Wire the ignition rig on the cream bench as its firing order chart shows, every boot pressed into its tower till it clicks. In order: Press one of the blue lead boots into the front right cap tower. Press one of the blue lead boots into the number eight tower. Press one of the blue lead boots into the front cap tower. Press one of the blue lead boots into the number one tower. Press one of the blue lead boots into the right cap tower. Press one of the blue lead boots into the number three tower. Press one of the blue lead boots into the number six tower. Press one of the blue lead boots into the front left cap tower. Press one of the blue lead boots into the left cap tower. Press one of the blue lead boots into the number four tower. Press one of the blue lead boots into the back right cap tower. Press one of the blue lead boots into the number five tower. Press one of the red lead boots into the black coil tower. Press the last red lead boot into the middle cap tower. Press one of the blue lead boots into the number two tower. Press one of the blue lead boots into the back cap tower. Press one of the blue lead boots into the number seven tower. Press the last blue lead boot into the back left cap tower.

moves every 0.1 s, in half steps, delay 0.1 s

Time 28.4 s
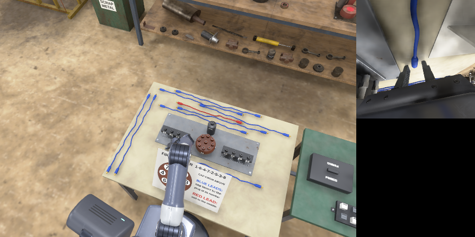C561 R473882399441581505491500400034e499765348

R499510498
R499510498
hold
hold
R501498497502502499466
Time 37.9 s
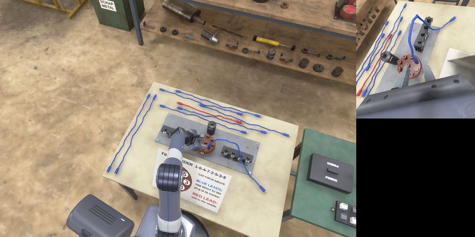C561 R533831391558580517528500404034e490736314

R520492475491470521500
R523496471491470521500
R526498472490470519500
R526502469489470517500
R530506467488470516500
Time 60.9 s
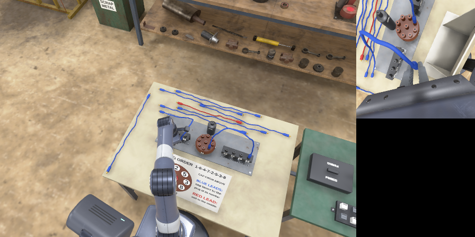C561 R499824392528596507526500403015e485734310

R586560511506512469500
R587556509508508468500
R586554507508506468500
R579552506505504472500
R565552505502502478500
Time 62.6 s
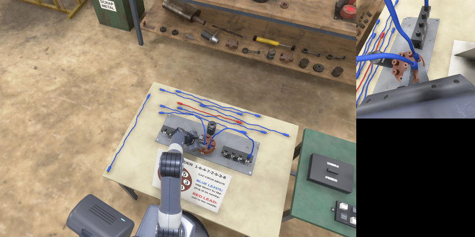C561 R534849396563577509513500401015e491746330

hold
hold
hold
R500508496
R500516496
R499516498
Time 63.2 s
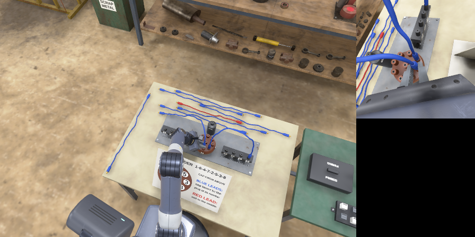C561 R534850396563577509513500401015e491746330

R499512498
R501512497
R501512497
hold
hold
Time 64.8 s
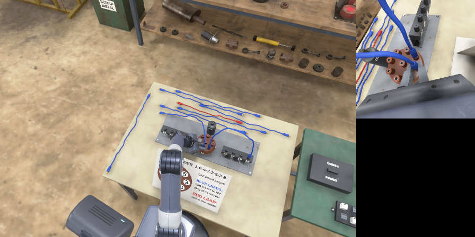C561 R533856396565575509513501401015e491749335

R499498498
R499496498
hold
hold
R499496498501500502512
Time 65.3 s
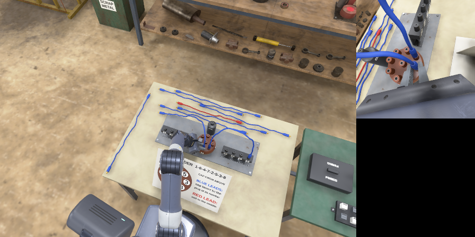C561 R533856396564577509514500401015e491749334

R496496497
R488490495
R478480494
R467464493
R457450492498500501507
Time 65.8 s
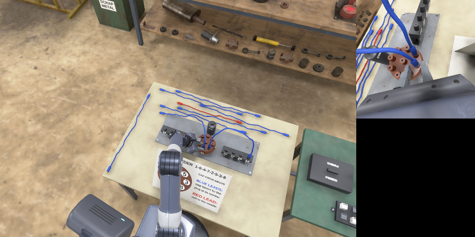C561 R530853395563577509514501401027e490747332

R452432488498496505500
R456418483499490510500
R471414477496482518500
R484420472495476524500
R493428467493474524500
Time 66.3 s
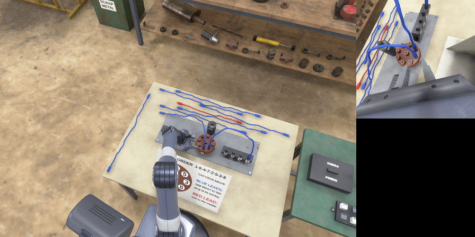C561 R519833392554583513523500403034e486737317

R494434460492472523500
R491442450491472521500
R489444442490470519500
R486448434489468517500
R487454432490468515500
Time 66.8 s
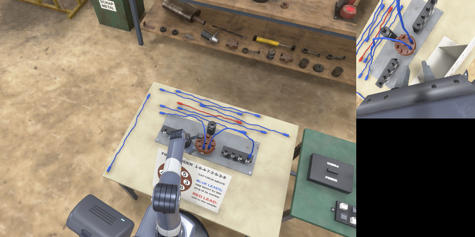C561 R516817379532593518549500413034e488729294

R487466427490468515500
R487480427487468514500
R489498426486468512500
R491518427486468512500
R493540426484468513500
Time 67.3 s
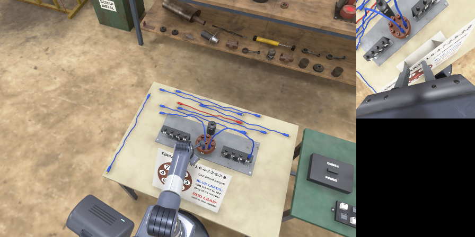C561 R512811359515598516573500432034e485727274

R493556426483468511500
R492564429484468509500
R494566432484468509500
R497560442486472508500
R499546457489480504500
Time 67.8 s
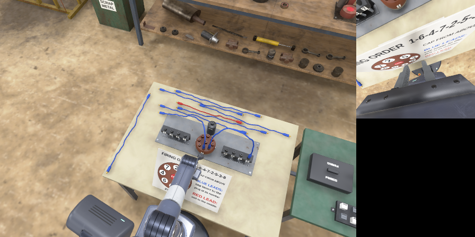C561 R510827340502600504590500456034e483727269

R498526476492488502500
R500508491
R501500497500500500500
hold
hold
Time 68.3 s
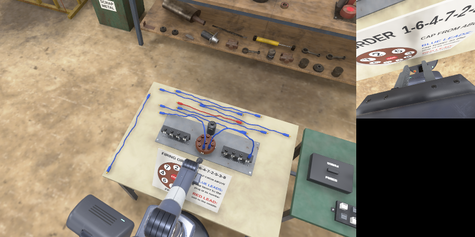C561 R510832336500600500593500463034e484727271

B498502498
B495505494
B491509489
B488514484
B484518479
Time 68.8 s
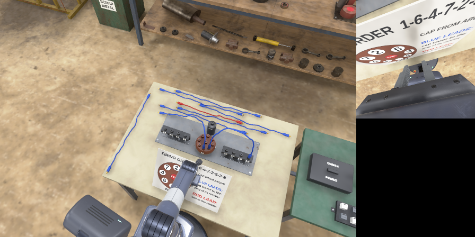C561 R508832333500600500592500460034e479727269

R498500501 B480521475
B477525470
B474529466
B472533462
B469536458
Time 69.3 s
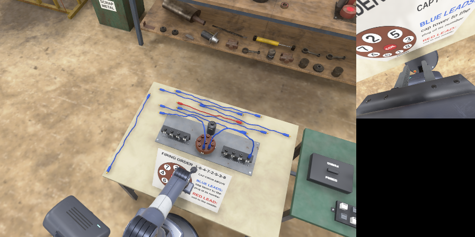C561 R499832325500600500587500451034e467727264

B466539455
B464541452
B461545448
B459547446
B458548444
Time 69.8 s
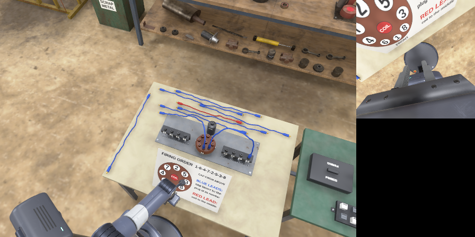C561 R482832312500600500577500436034e440727258

B457550442
B455553439
B454554438
B453556436
B452556436
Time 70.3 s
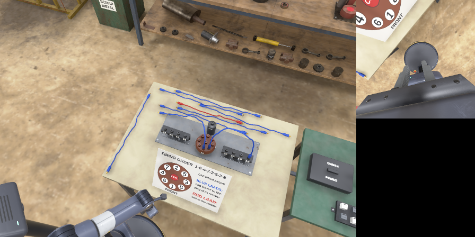C561 R457832300500600500561500421034e405727257

B451558434
B452557435
B452558434
B452557435
B453556436
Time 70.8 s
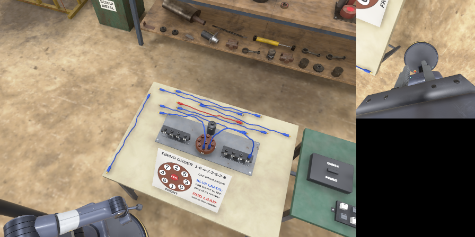C561 R429832295500600500539500408034e368727266

B453556436
B455553439
B456551441
B457549443
B459548445
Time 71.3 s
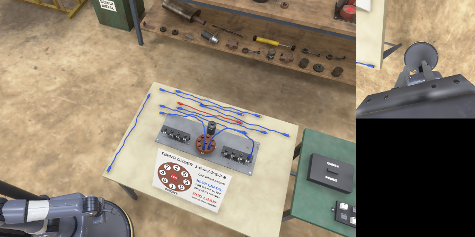C561 R401832296500600500517500401034e335727282

B460546447
B463543450
B466540454
B468537457
B470534460
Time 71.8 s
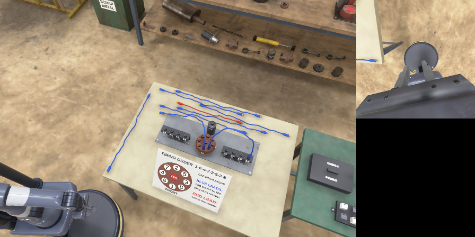C561 R378832302500600500497500400034e308727304

B473530464
B476526470
B479523473
B483519478
B486515482
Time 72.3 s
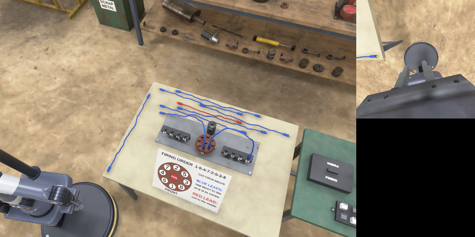C561 R366832307500600500486500401034e298727315

B490511487
B493507491
hold
hold
hold
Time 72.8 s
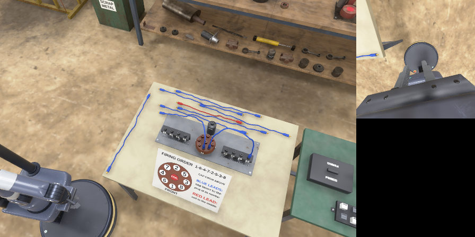C561 R362832309500600500483500402034e293727321

hold
B499503499
B498506497
B497509495
B496512494
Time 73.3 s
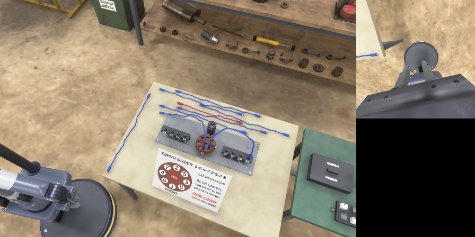C561 R362832310500600500482500402034e293727322

B494516493
B493519491
B492522489
B492525488
B491528487
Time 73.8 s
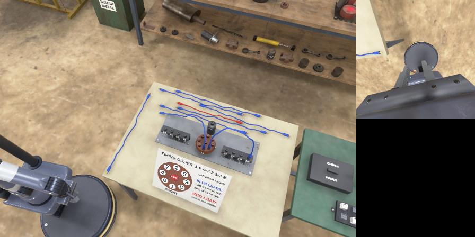C561 R360832319500600500478500402034e291727334

B489531485
B488535484
B488537483
B487541481
B486542479
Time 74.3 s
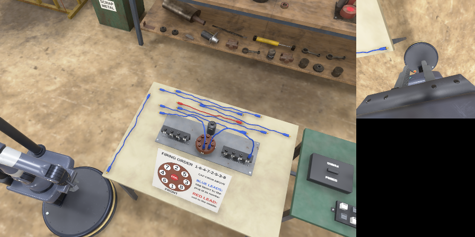C561 R357832332500600500473500404034e290727349

B484546478
B484548477
B484550476
B483552475
B481556474
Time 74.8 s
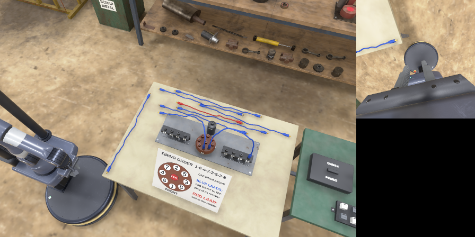C561 R355832352500600500465500406034e289727374

B481557473
B481560472
B480562471
B480563470
B479566469
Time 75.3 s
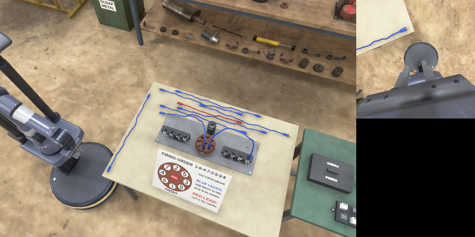C561 R354832378500600500455500411034e290727406

B479567468
B478567468
B478569467
B478569468
B477571467
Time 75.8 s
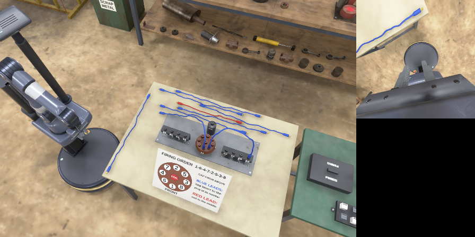C561 R356832408500600500445500417034e297727443

B477571466
B477572466
B477573465
B477573465
B477574465
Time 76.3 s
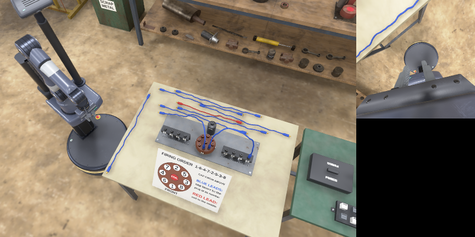C561 R362832438500600500434500425034e308727480

B477574466
B476574465
B477572465
B477573465
B477571467
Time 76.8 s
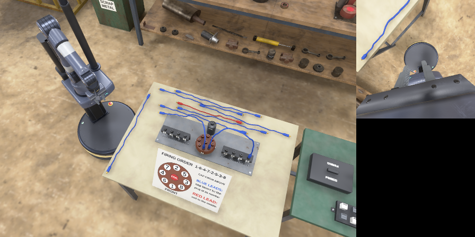C561 R373832468500600500425500434034e324727517

B477572466
B478570467
B478569467
B478567468
B478567468
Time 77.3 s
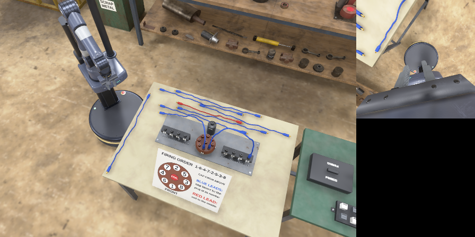C561 R386832495500600500417500444034e345727550

B479564470
B480564470
B481561471
B480561471
B481558473
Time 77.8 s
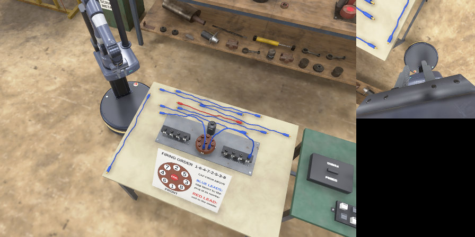C561 R402832519500600500411500454034e367727578

B482556473
B483553475
B483552476
B484549477
B485546478
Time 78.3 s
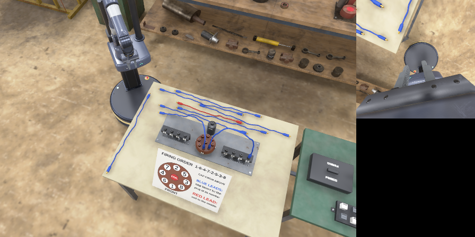C561 R418832538500600500407500463034e392727603

B485543479
B486541480
B488537482
B489534484
B489531485
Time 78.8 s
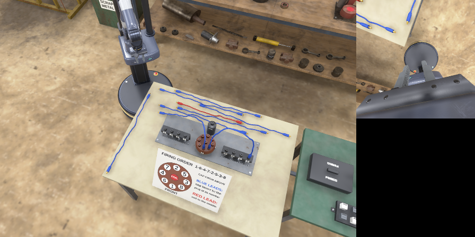C561 R430832550500600500405500469034e406727615

B490529486
B491526488
B492523490
B493519491
B495516492
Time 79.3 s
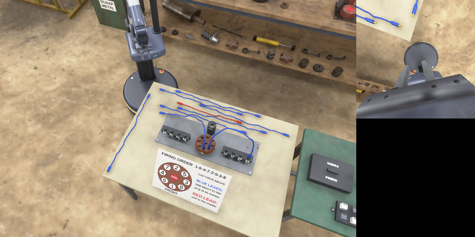C561 R438832557500600500404500474034e418727624

B496512494
B497509496
B498506497
hold
hold
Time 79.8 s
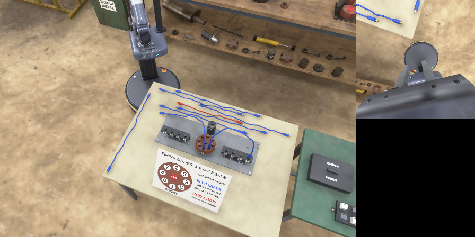C561 R441832560500600500403500476034e424727628

hold
B500501499
B501505497
B504511494
B506517491
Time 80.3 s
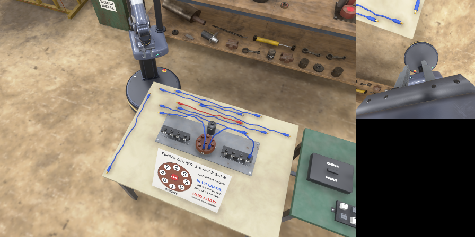C561 R442832560500600500403500476034e425727628

B508523488
B510530484
B512536480
B514541477
B516546475
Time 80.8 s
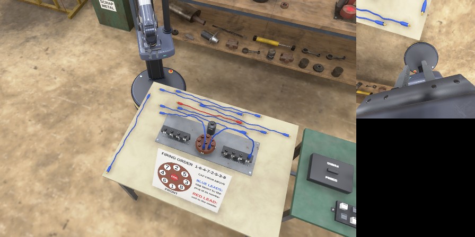C561 R454832557500600500402500482034e438727626

B518551472
B519554470
B521559467
B522561466
B523564465
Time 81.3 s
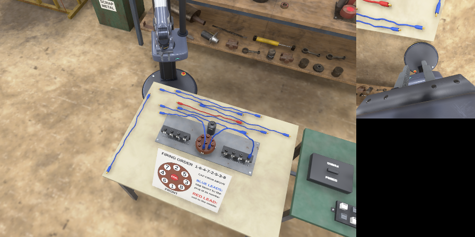C561 R475832550500600500400500493034e466727621

B524566464
B525568463
B525568462
B525570461
B524568462
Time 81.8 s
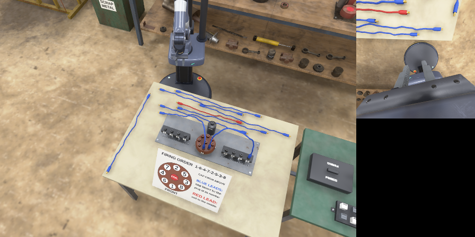C561 R500832538500600500400500507034e501727609

B524568462
B524567463
B523564465
B522561467
B521559468
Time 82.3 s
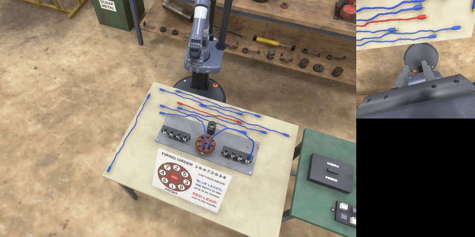C561 R523832523500600500402500521034e535727593

B519554470
B518550472
B516546475
B514540478
B512535481
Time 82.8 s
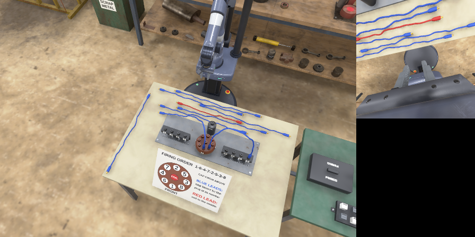C561 R540832509500600500405500531034e559727577

B510530483
B508524487
B506518490
B504511494
hold
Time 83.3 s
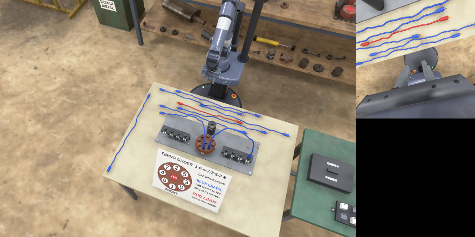C561 R547832501500600500407500536034e572727567

hold
hold
hold
hold
R487506493504492498500
R474514487508482498500
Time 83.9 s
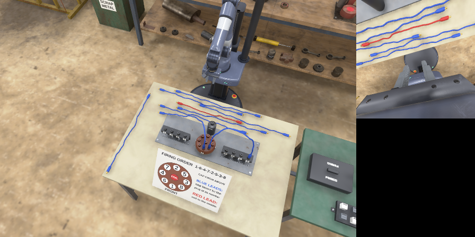C561 R547832501500600500407500536034e572727567

R462520480512474496500
R455522476514468497500
R453524476517466498500
R450526475518466499500
R450526475516466500500
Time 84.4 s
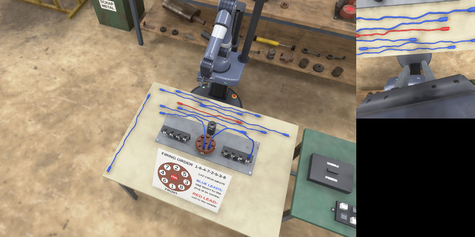C561 R537837496502599512401500512034e565728550

R453524476516466500500
R453524476515464503500
R452524474515464503500
R452524474515466503500
R452524474516468505500
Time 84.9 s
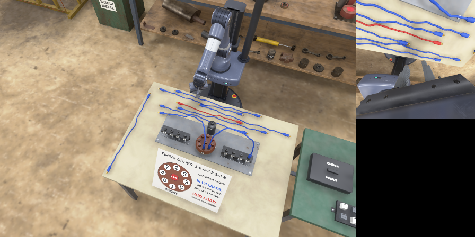C561 R524844489495596527402500479034e555734532

R453524476515466508500
R453524476514466508500
R452526474514466508500
R452524474514466508500
R453522476513466511500
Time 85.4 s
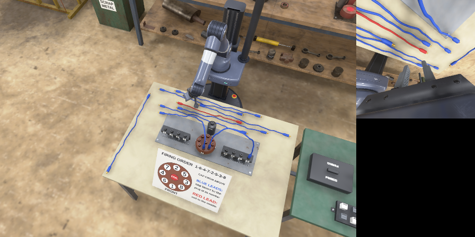C561 R511851482479591537413500450034e549742517

R455518476511466512500
R459516479511464512500
R461512478511464512500
R464508481509466513500
R465506482507466512500
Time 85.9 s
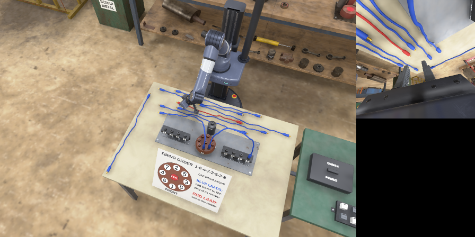C561 R498856475458583537434500425034e547749509

R467506481507466512500
R467510481508466514500
R471524484506466515500
R474540487505468513500
R484548491502480508500
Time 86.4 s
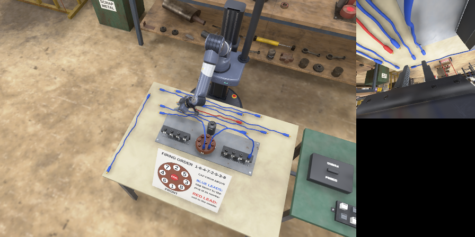C561 R489860470438574526461500408034e547752505

R494546497500492504500
R498528501
R499508503500498500500
hold
hold
